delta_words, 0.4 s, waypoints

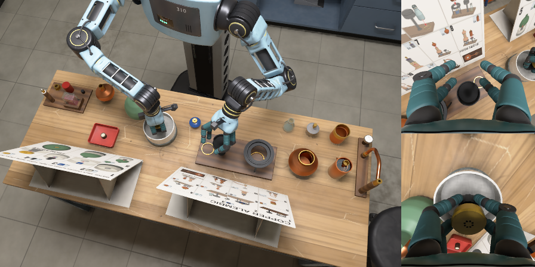R -229 1138 518, 0 100 0, 26 0 -97, 17, tips 19 -16 130, 19 17 130, -19 17 130, -19 -16 131. L -12 1012 388, -41 79 -45, -74 0 68, 42, tips 19 29 131, 19 -29 131, -19 -30 131, -19 30 131. Base. Camera 1214, -5 92 39, 100 5 0

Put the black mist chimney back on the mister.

R down 2 away 1 tipaway 0 close 15t499510496i505484494m505482493r505518492 L right 0 open 1t500500500i500499500m500500500r500500500 B500500500
